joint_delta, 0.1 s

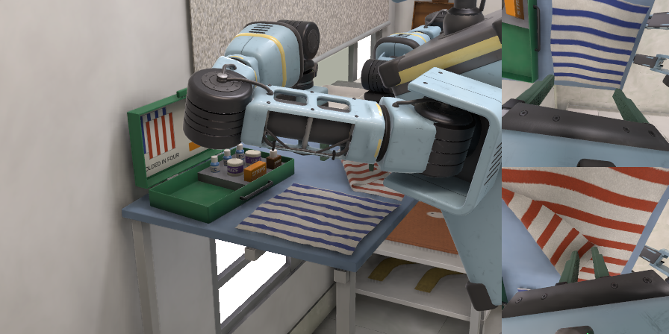R joints 117 49 -100 138 -96 84 -26, 336 -181 27, 0 0 -100, -91 -41 0, 24. L joints 128 39 -84 125 106 -95 -6, 370 130 166, 0 -1 -100, -100 7 0, 110. Torso joints 420. Base. Camera -302 1310 668, 51 -78 -37, -84 -54 -4

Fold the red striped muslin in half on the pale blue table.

R484499491498476492504500 B500500500
